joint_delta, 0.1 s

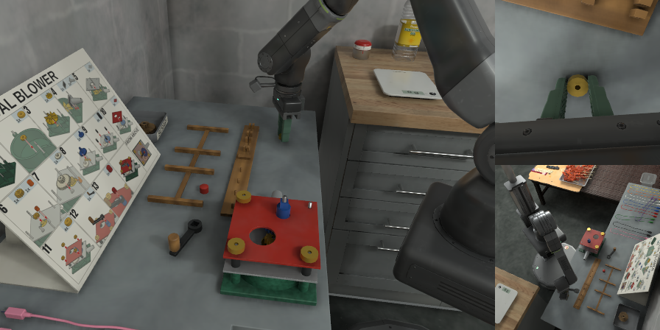R joints 9 52 85 0 43 -55, 561 -148 17, 0 0 -100, 71 -70 0, 24. Torso joints 472. Base. Camera 145 662 514, 46 -70 -55, -82 -57 3

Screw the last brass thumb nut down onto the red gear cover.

R501491499500510492476 B500500500
